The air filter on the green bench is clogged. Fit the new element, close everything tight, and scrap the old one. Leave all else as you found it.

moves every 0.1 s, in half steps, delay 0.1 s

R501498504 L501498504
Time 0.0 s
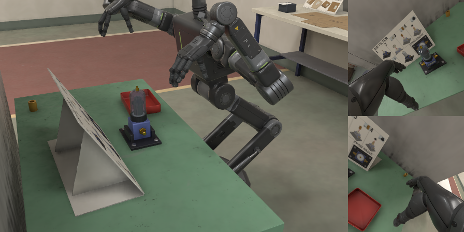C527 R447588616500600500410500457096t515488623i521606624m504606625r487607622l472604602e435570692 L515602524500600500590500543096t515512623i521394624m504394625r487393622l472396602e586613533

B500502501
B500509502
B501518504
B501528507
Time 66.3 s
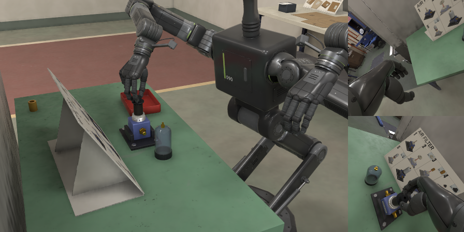C527 R472622533499600500455500411020t515529624i524565625m506564625r490542556l478541551e468565632 L577602446500600500582500557052t515487624i521420625m504420625r488419622l472417609e646613466

R501498502499548498500t500499500i500502500m500501500e516466475
R501498504500588500500t500498500i500502500m500502500
R501498502500610500500t501498500i500503500m500503500
R501498502500622500500t500495500i500505500m500506500r500500503l500499502e546442400
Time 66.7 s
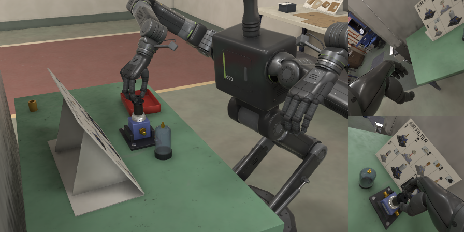C527 R472622534500600501429501430025t515527624i524567625m506566626r490541556l478541551e470562629 L577602446500600500582500557052t515487624i521420625m504420625r488419622l472417609e646613466

R499498503500626500500m501506499r500499504l500499503
R499498503501630502500i500502501m501503500r500501505
R499498503501630502500r500499505l501499505e551482385
R499498503501628502500r500499504
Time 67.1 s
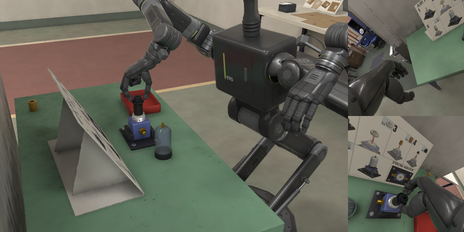C527 R472622533500600500400500505034t515523624i524571625m506572625r490541561l478540554e479553610 L577602446500600500582500557052t515487624i521420625m504420625r488419622l472417609e646613466

R499498503500628500500r500499503l501499504
R501498504502628499500r500500502l500500502
R501500504502626499500r500500502
R501498502502626499500t500502500i500495500m500497500l500500501
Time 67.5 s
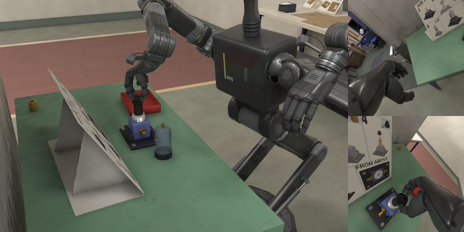C527 R472622533500600500437500578034t515522624i524571626m506571626r490540565l479539559e486555592 L577602446500600500582500557052t515487624i521420625m504420625r488419622l472417609e646612466

R501500502500626500500t500505500i500493500m500494500e512536446
R500498504500618500500i500493500e520518456
R501496504500578500500t500504500m500494499
R501496504500534500500t500504500m500496500
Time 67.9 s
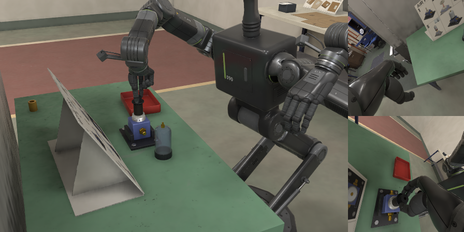C527 R472622533500600500513500599024t515526624i524564626m506566626r490540566l479539559e488561581 L577602446500600500582500557052t515487624i521420625m504420625r488419622l472417609e646612466

Rt500508498i499494498m500496498r500500499l500500499
Rt501517495i498490497m499493497r500500497l500500497
Rt502520493i498489496m499492496l501500497
R501498504500476500500t502516495i498491497m500494498r500500497
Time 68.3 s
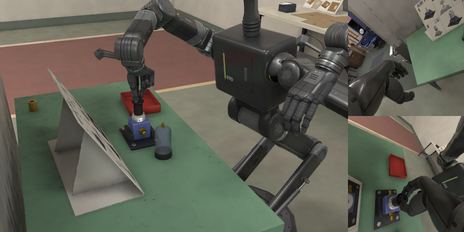C527 R472622533500600500520500598020t515528624i524562625m506563625r490540564l478539558e489562580 L577602446500600500582500557052t515487624i521420625m504420625r488419622l472417609e646612466

R501498504500432500500i498490497m500494498r500500497l501501498e487498518
R501498504498394501500l501501498
R499498503497376499500t501516496r500500497l500500498
R501496502500374500500t500515496r500500497l500500498
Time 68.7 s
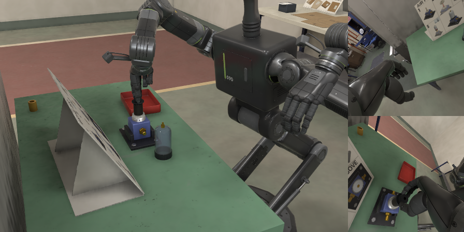C527 R472622533500600500473500596019t516528624i523562625m506562624r490540561l479540555e487561584 L577602446500600500582500557052t515487624i521420625m504420625r488419622l472417609e646613466

R501498502500374500500
R501498502500376500500t500515496i499491497m500496498r500501497l500501498
R501498504500376500500t499514497i499491498m500496499l500501498
R501498504500376500500t499513497i499492498
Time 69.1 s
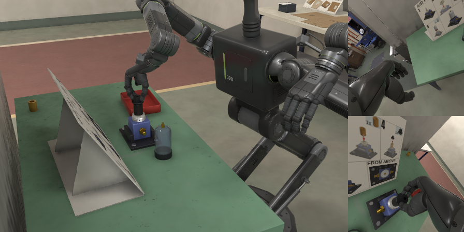C527 R472622533500600500411500545019t516528624i524562625m506563624r490540558l479540553e484555596 L577602446500600500582500557052t515487624i521420625m504420625r488419622l472417609e646612466

R501496504500374500500r500501499l500501499
R501498504499374498500t500511497i499492498
R501498504499376498500t500509498i499493498m500496499r500502499
R501498504499380498500t500507498i499494498m500497499
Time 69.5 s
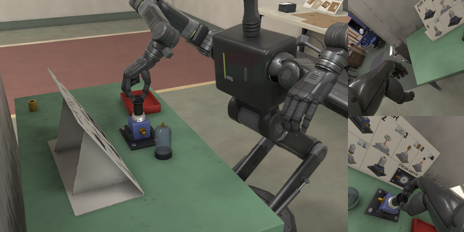C527 R472622533500600501407500464020t515528624i524563626m506563625r490541556l478542551e475557615 L577602446500600500582500557052t515487624i521420625m504420625r488419622l472417609e646612466

R501498504497384499500t500506498e464558588
R501498504497390499500t500505499i499495499m501498499r499500501
R501496504499396498500l500500501
R500496504499400498500t501508498i499493498m500496498e469580526
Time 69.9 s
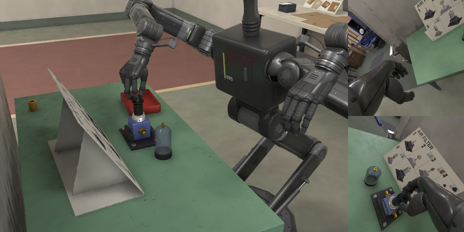C527 R472622533499600500457500410021t514528624i524563626m506564625r490542556l478542551e468567632 L577602446500600500582500557052t515487624i521420625m504420625r488419622l472417609e646613466

R499496503499426498500r500501500
R497496503499462498500t502507498r500501499l501500499
Rt502508498m500496499
R501494504t502510498
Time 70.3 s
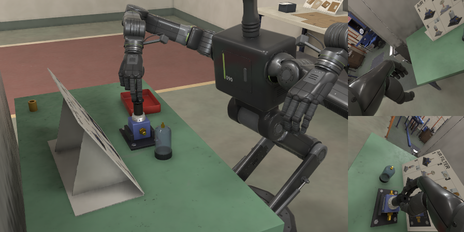C527 R472621533499600500498500400020t514527624i524562626m506563625r490543557l478542552e463578635 L577602446500600500582500557052t515487624i521420625m504420625r488419622l472417609e646613466

Rt502512497i498493498m500496499
hold
hold
R500482504t502511498
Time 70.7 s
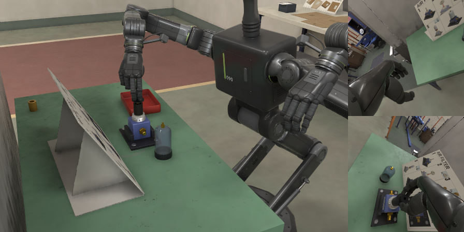C527 R472621533499600500497500400020t514528624i524562626m506563625r490543556l478542551e463578635 L577602446500600500582500557052t515487624i521420625m504420625r488419622l472417609e646613466

R496466508499502498500
R480462527500514500500
R461476549500530500500t502510498i499494498m500497499
R443498570500546500500t502509498
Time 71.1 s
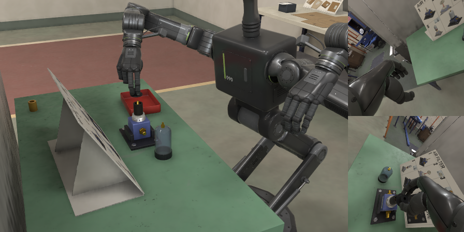C527 R470616536500600500492500400020t515528624i524562626m506563625r490543556l478542551e464577637 L577602446500600500582500557052t515487624i521420625m504420625r488419622l472417609e646613466

R436518579500554500500t501508498m500498499
R435544578500558500500t501507498i499495498
R439560572500560500500r500500501l500500501
R445574565500560500500t501508498e508522544
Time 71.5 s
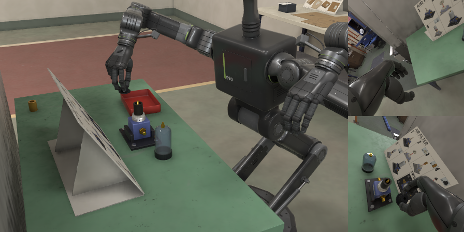C527 R458621550500600500457500410021t515527624i524562625m506563625r490543556l478542551e466578650 L577602446500600500582500557052t515487624i521420625m504420625r488419622l472417609e646613466

R449578564501560502500t501511497i499493498m500497499e507520536
R449580564501562502500t501514497i499492498m500496499r500500499
R448580562500560500500m500495499l500500499
R453584556500552500500i498491498
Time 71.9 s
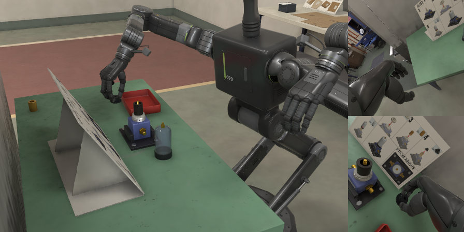C527 R448636562500600500425500434020t515528624i524563625m506563625r490543557l478542552e467583657 L577602446500600500582500557052t515487624i521420625m504420625r488419622l472417609e646613466

R463582544500540500500t502512497m500495498
R478576527501526502500t502510497i498493498m500496498
R492564512t502508498i499494498m500497499
R500546504t501507498i499495498m500498499
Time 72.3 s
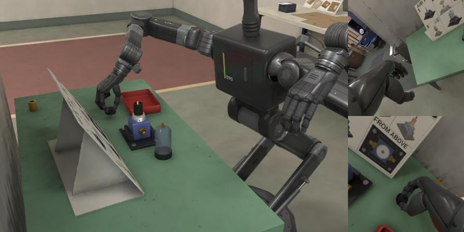C527 R441651569500600500411500454020t515528624i524562626m506563625r490543556l478542551e467589660 L577602446500600500582500557052t515487624i521420625m504420625r488419622l472417609e646613466

R501528502t501506499m500499500r500500501l501500501
R501512502t501507498
Rt501509498i499494498m500498499
Rt501510498m500497499
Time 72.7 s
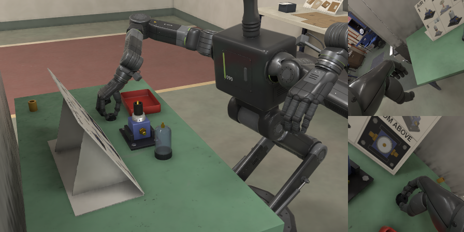C527 R441657569499600500411500454021t515527624i524563625m506563625r490543557l478542552e466592659 L577602446500600500582500557052t515487624i521420625m504420625r488419622l472417609e646613466

Rt501510497i499493498r500500499l500500499
Rt501511497m500496498
hold
Rt501511497i498492498
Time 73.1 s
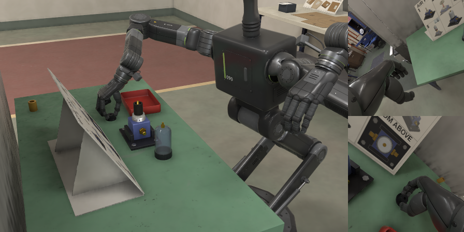C527 R441657569499600500411500454020t515528624i524562625m506563625r490543556l478542551e466592659 L577602446500600500582500557052t515487624i521420625m504420625r488419622l472417609e646613466

R502498499t501513497m500496499
hold
hold
Rt502512497
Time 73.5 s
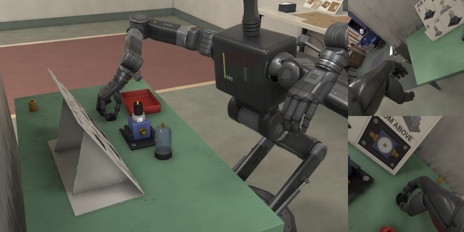C527 R441657569499600500411500454020t515528624i524563626m506563625r490543556l478542551e466592659 L577602446500600500582500557052t515487624i521420625m504420625r488419622l472417609e646613466

Rt501511497
Rt501510498i499492498
Rt501505499i499496499m500498499
Rt500501500i499500500m500501500
R501496502t500499500i500501500
Rt500499500i500502500m500502500
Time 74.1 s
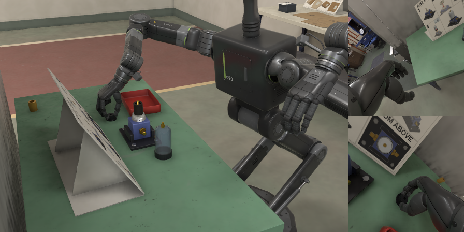C527 R441657569499600500411500454021t515527624i524563626m506564625r490543556l478542551e466592659 L577602446500600500582500557052t515487624i521420625m504420625r488419622l472417609e646613466

Rt500498500i500502500m500502500
Rt500498500i500503500m500503500
R500484500499498498500t500492500i500510500m500508500r500499502l500499503
R500462500499494498500t500490500i500512499m500511500r500498506e505480502
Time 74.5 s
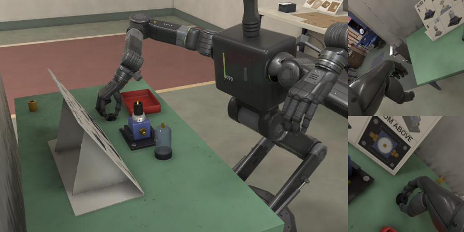C527 R441656569499600500411500454026t515525624i524566626m506566625r490543556l478542551e466592659 L577602446500600500582500557052t515487624i521420625m504420625r488419622l472417609e646613466

R509434490500490500500t500498500i500504499m500503500l501498506
R524416474500488500500t500496500i500504500m500505500r500499503l500499503
R541408455500486500500t500496500i500504500m500505500r500500502l500500503
R551408443500484500500r500500502l500500502
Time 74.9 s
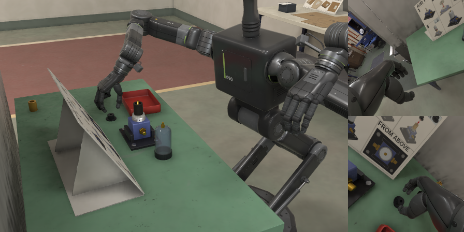C527 R442648568500600500413500450040t515519624i524574625m506574625r490541562l478540556e467587659 L577602446500600500582500557052t515487624i521420625m504420625r488419622l472417609e646613466

R555410437500484500500m500503500
R555412437500484500500r500500502e499448445
R555416437500484500500r500500502l501500501e503444444
R559422435500484500500r500500502e505446438
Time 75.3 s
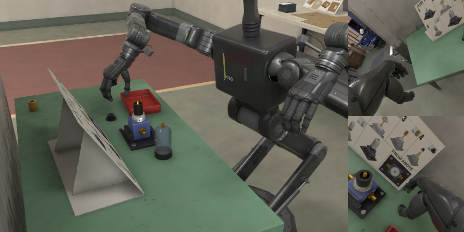C527 R453629555500600500419500441050t514514624i524579625m506579625r490540564l478540558e466579649 L577602446500600500582500557052t515487624i521420625m504420625r488419622l472417609e646613466

R565434429500484500500e506452430
R571454420500484500500l500499501e506460419
R565482427500486500500
R550510445499490498500
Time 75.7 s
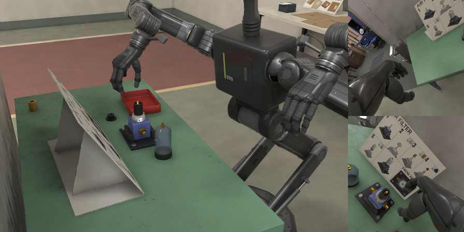C527 R465617541500600501426500432050t515514624i524579625m506579625r490540566l479539559e467569636 L577602446500600500582500557052t515487624i521420625m504420625r488419622l472417609e646613466

R529536470
R512552491
R503558501t500506500i500494500m500494500
R499556503498500501500t500511500i500489500m500489500
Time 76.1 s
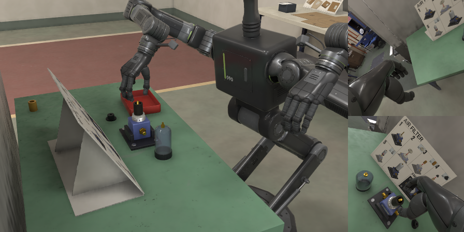C527 R473622533500600501429501429050t515514624i524579625m506579625r490540566l478539560e466569627 L577602446500600500582500557052t515487624i521420625m504420625r488419622l472417609e646613466

R501540502t500512500i500488500m500488500
R501520502t501504500i500498500m500498500
Rt501513497i499494499m500494498r500500498l501501498
Rt501502499i500498499m500498499r500500501l501500500
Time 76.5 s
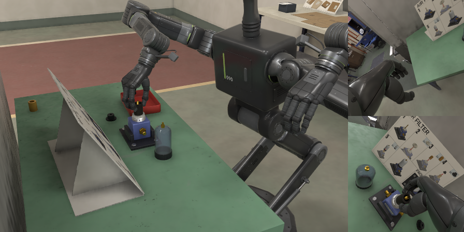C527 R472630533500600500429500429029t515524625i524568625m506569626r490540566l478539560e465573626 L577602446500600500582500557052t515487624i521420625m504420625r488419622l472417609e646613466

Rt501512497i499492498m500492498r500500499l500500499
Rt502520494i499488497m499488496r500500497l500500497
Rt502526492i498487497m499487496r500500497l501500497
Rt502525492r500500497l501501497
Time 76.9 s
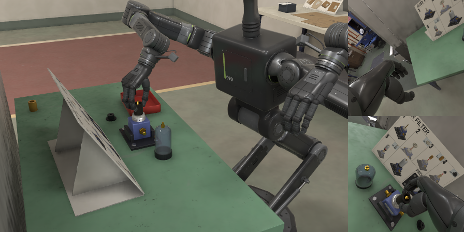C527 R472630533500600500429500429025t515526624i524566625m506567625r490540564l479539558e465573626 L577602446500600500582500557052t515487624i521420625m504420625r488419622l472417609e646613466

Rt502523493i498489497m500490496r500500497l501501498
Rt501519494i499490497m501491496l500500498
Rt501516495i499491498m501492497r500500497l500500498
Rt501514496i499493498m500493498r500501497l500500498
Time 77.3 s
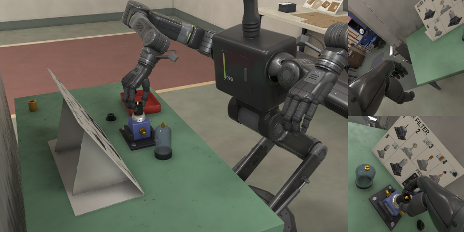C527 R472630533500600500429500429024t515527624i523566625m505567625r490540561l479540555e465573626 L577602446500600500582500557052t515487624i521420625m504420625r488419622l472417609e646613466

Rt500512497i499494498m500494498l500501498
R500494504t500511498i499495499r500501498l500501498
R500484504t500510498m500495499
R501468502m500495498r499501499l500501499
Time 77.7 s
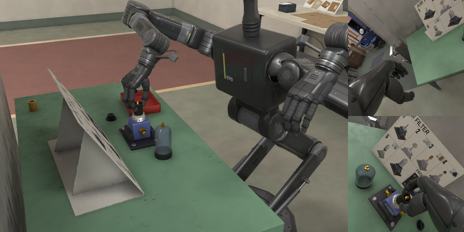C527 R472630533500600500429500429025t515526624i524566625m506567625r490541558l479540552e465573626 L577602446500600500582500557052t515487624i521420625m504420625r488419622l472417609e646613466

R501442502r499501499e513470501
R500422506t501509498i500496499m500495498
R498418529500496500500t501508498m500496499r500501499
R497434555500494500500
